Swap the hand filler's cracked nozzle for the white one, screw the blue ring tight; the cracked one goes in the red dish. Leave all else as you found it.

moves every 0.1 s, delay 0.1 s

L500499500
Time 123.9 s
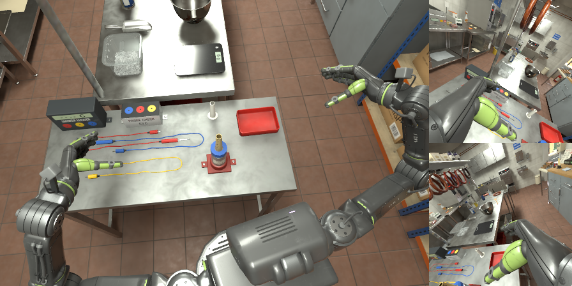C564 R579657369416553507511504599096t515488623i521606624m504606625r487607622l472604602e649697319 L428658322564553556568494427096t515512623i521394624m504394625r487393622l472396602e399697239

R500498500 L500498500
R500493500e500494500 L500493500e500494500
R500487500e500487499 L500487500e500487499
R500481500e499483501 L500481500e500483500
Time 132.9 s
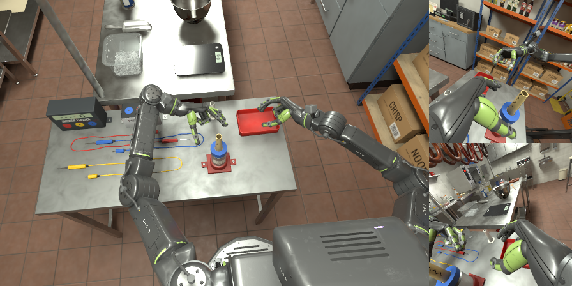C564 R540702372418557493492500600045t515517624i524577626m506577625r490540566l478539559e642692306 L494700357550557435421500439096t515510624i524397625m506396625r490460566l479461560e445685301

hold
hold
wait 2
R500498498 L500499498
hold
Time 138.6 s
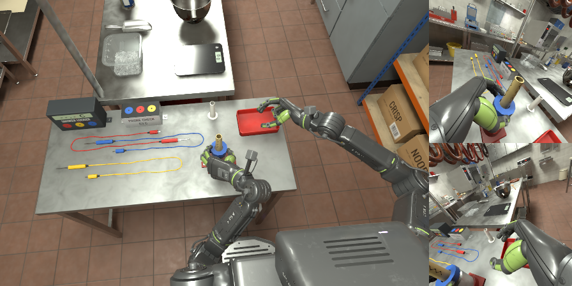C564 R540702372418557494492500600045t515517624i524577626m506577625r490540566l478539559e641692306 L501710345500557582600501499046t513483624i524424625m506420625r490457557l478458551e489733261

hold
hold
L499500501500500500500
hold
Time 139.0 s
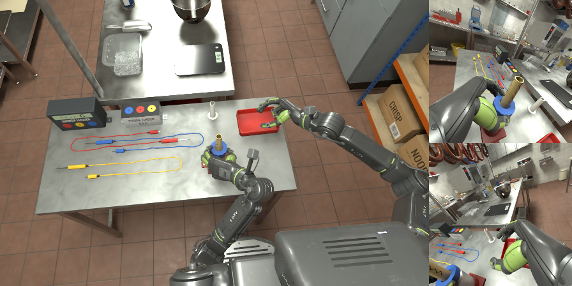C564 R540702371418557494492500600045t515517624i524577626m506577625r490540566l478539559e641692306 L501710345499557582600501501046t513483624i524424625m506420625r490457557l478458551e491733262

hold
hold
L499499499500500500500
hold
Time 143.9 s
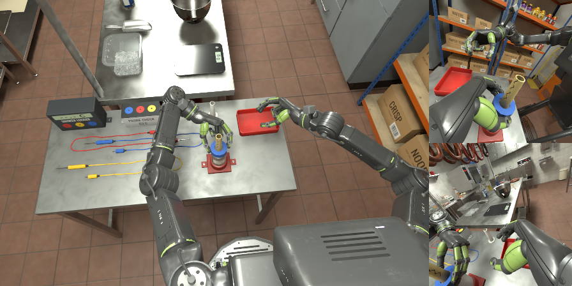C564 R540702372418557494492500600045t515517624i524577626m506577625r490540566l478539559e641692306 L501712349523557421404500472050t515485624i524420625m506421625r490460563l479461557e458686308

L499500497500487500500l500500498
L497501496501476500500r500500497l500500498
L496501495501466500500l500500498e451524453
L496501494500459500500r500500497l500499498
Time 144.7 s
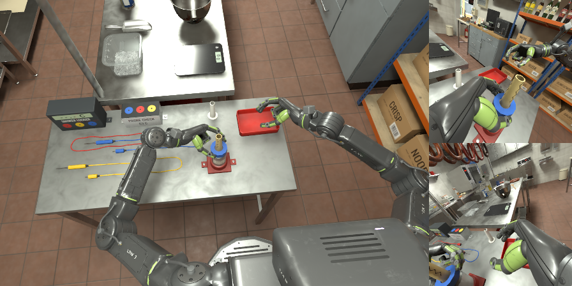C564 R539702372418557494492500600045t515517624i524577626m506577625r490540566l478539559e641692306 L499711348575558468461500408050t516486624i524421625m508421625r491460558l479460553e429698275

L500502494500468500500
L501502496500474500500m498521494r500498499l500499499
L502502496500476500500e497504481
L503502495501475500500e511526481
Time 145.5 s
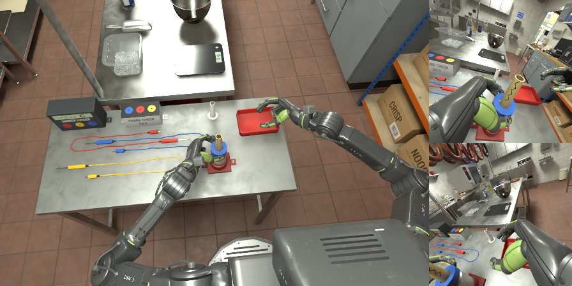C564 R539702372418557494492500600045t515517624i524577626m506577625r490540566l478539559e641692306 L500711346574557535543500410050t516486624i524421625m507422625r490457556l478458551e427707251

L505501497500460500500
L506501497500457500500e582544514
L506501498500455500500e584531521
L507500499500455500500e582519526
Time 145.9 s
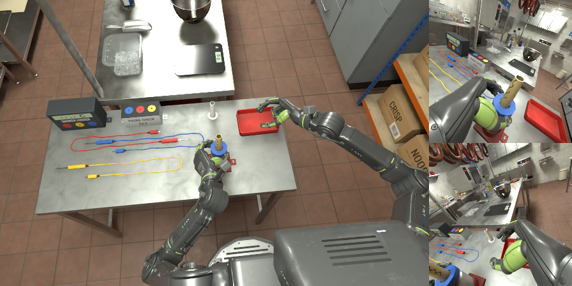C564 R540702372418557494492500600045t515517624i524577626m506577625r490540566l478539559e641692306 L500711346542557571586500449050t516486624i524421625m506422625r490457556l478458551e455728253

L507500499500461500500e574509522
L505500500500471500500e556502515
L503499500500482500500
L501499500500492500500
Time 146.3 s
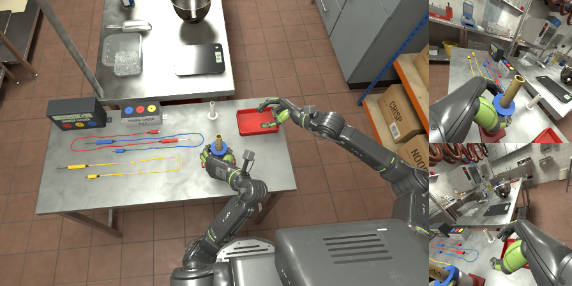C564 R540702372418557494492500600045t515517624i524577626m506577625r490540566l478539559e641692306 L500712346503557582600499497050t515486624i524421625m506421625r490457556l478458551e485733261

hold
hold
L499499499
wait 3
L500500500t501473494i499514498m500513497
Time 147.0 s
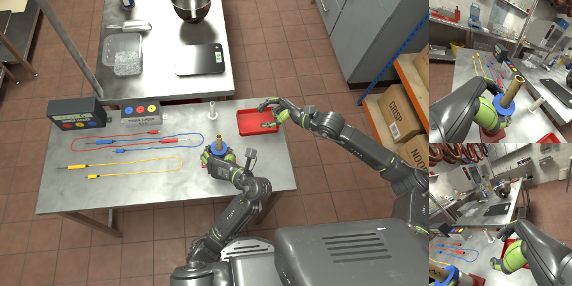C564 R540702372418557494492500600045t515517624i524577626m506577625r490540566l478539559e641692306 L500712346500557582600499501050t515486624i524421625m506422625r490457556l478458551e488733262

L500500501t500495500i500502500m500502500
L500500501500501500500t500502500i500498500m500498500
L500500501500503500500t500504500i500496500m500497500
L498500501500511500500t500509500i500493500m500493500r500501501l500501501
L496500501500520500500t500510500i500489500m500489500r500501502
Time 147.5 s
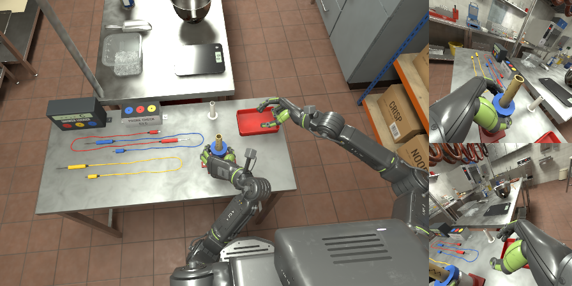C564 R540702372418557494492500600045t515517624i524577626m506577625r490540566l478539559e641692306 L501712346503557582600499497057t515489624i524417625m506418626r490457556l478458551e488733262

L494501501500530500500t500506500i500493500m500491500r500502506l500501504
L493500501500538500500t500501500i500499500m500498500r500501504l501503505
L493499501500542500500t500498500i500503500l501501506
L495499502500542500500r500502503
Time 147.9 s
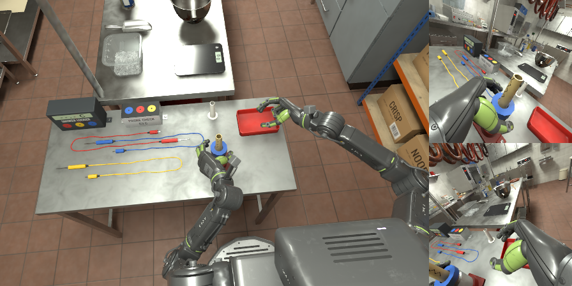C564 R540702372418557494492500600045t515517624i524577626m506577625r490540566l478539559e641692306 L500712347540558571588500452071t515496624i524410626m506410626r490459561l478461555e469733254

L496499502500541500500r500502503l500499503e421460491
L496499503500540499500r500501503l500500502
L496498503500536499500r500500502
L497497503500530499500e448443512
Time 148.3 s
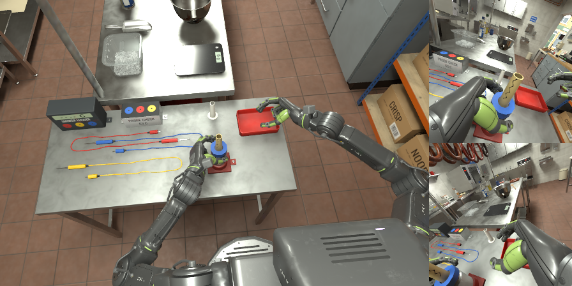C564 R539702372418557494492500600045t515517624i524577626m506577625r490540566l478539559e641692306 L500712347573558537545500411068t515495624i524412626m506411626r490461564l478461559e437717250

L498498503500526500500r500499501e458443517
L497499503500524500500t500499500r500499501
L497500504500524500500
L498500504500525500500
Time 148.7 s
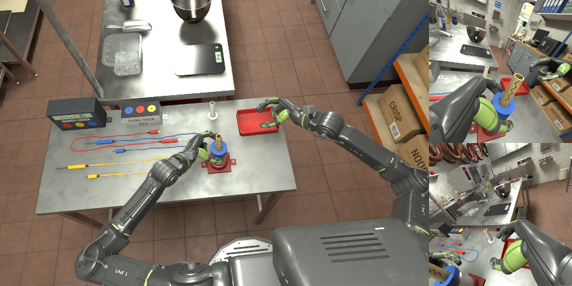C564 R539702372418557494492500600045t515517624i524577626m506577625r490540566l478539559e641692306 L500712347582557506508499400068t515495624i524412626m506411626r490460565l478461559e420696256

L500498504500526500500
L502498503500526499500
L503498503500531500500
L504498504500540500500
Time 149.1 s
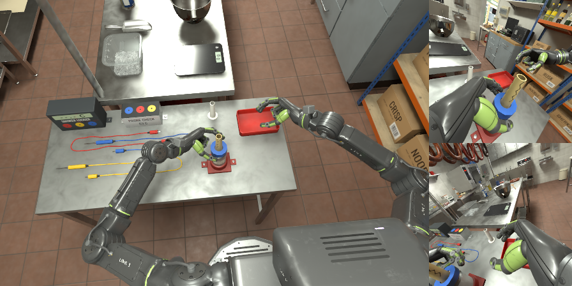C564 R539702372418557494492500600045t515517624i524577626m506577625r490540566l478539559e641692306 L499712348578557475470499405068t515494624i524412626m506411626r490460566l478461559e423695266

L506497505500545500500
L507498503500544500500
L506498502500543500500
L504498500500537500500
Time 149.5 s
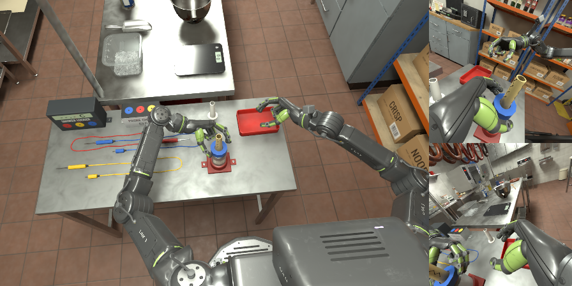C564 R539702372418557494492500600045t515517624i524577626m506577625r490540566l478539559e641692306 L501712349549557434420500441068t515494624i524412626m506411626r490460566l478461559e440694291

L503498499500529501500
L501499498500517501500
L500499498500507501500
hold
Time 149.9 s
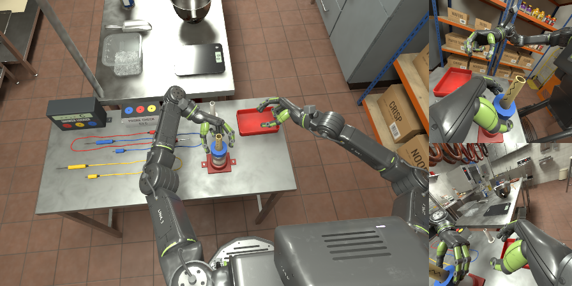C564 R540702372418557494492500600045t515517624i524577626m506577625r490540566l478539559e641692306 L501711349523557421404501473068t515494624i524412626m506411626r490460566l478461559e458685308

hold
hold
hold
Lt500491500i500509500m500509500
Lt500488500i500511500m500512500
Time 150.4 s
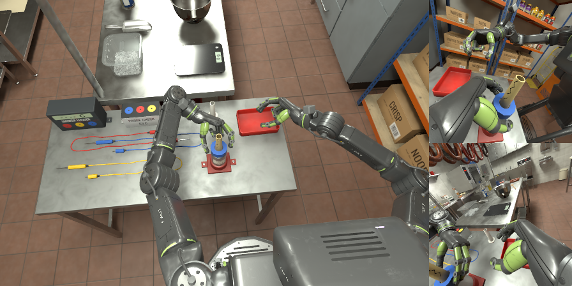C564 R540702372418557494492500600045t515517624i524577626m506577625r490540566l478539559e641692306 L501712349522557421404500473067t515494624i524412626m506412626r490460566l478461559e459685309

L500499498501499500500t500489500i500511500m500512500
Lt500502500i500512500m500512500
L500499498500499500500t501486498i499506499m500507498r500500499l501500499
Lt503469493i498513497m500514495r500500497l501500497
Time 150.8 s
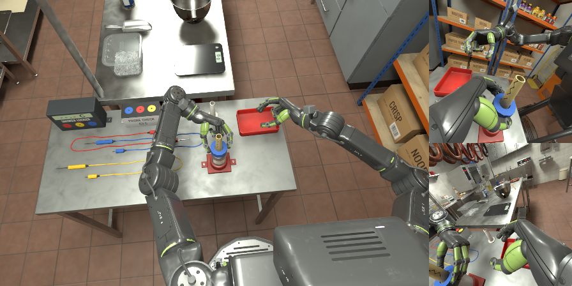C564 R540702372418557494492500600045t515517624i524577626m506577625r490540566l478539559e641692306 L501711349523558422404500472053t515490625i524422626m506422627r490460566l478461559e458685308

Lt504454486i498518495m499518492
L499499498500498500500t504456487r500500497
L499499498500491500500t504456486i498522495m499522493r500500497l500500498
L498499498500483500500l500500498
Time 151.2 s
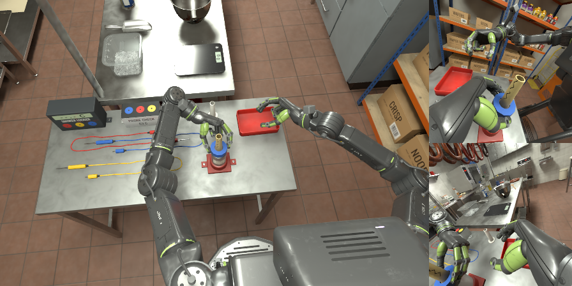C564 R540702372418557494492500600045t515517624i524577626m506577625r490540566l478539559e641692306 L501712349525557422405500470050t514486624i524422625m506421625r490460562l479461556e457686308

L496500497501472500500r500500497l501499498
L495500496501463500500r500500497l501499498e448522448
L495500494500458499500
L495501494500456499500r500499498l500500498
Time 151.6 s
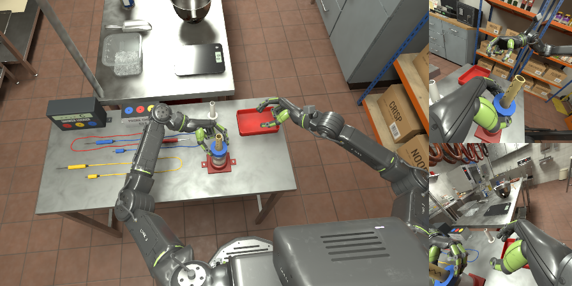C564 R539702372418557493492500600045t515517624i524577626m506577625r490540566l478539559e641692306 L500711349555558440427500432050t515487624i524422625m506422625r491460559l479460554e441694293

L496501493500455500500
L497501493500457501500
L498501494500464500500r499499499l500499499
L499501495500471499500
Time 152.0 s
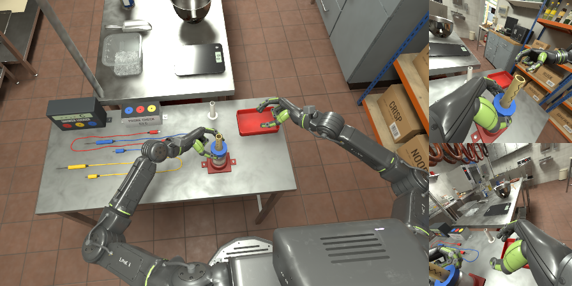C564 R540702372418557494492500600045t515517624i524577626m506577625r490540566l478539559e641692306 L500711348580558485481500402049t515486624i524422625m506422625r491459557l479460552e423695267

L500501495500476500500
L502501495500477500500r500499499l500499499e500508483
L503501495500476500500e514532482
L503500495500474500500e529551482
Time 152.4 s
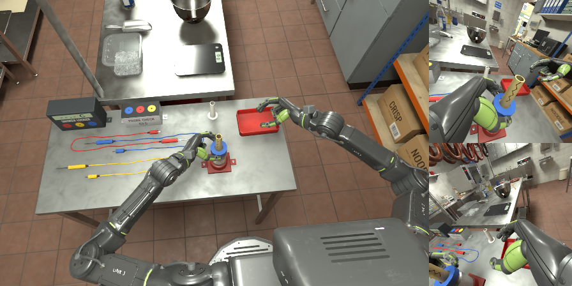C564 R539702372418557494492500600045t515517624i524577626m506577625r490540566l478539559e641692306 L500711347581557513517500401049t515486624i524422625m506422625r490458556l478458551e418692257

L503500495500472500500e539557486
L504501495500467500500
L505501495500462501500
L505500495500459501500
